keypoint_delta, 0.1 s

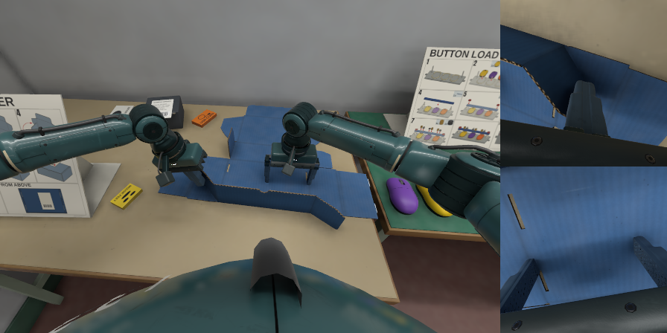R 110 500 402, 0 100 1, -100 0 8, 110. L -134 461 365, 30 95 7, -94 29 16, 0. Base. Head 5 48. Camera 515, 0 74 67, 100 0 0

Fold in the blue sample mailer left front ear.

R500514501505500499496499500 L534499527490503488499501487 B500500500 E499500
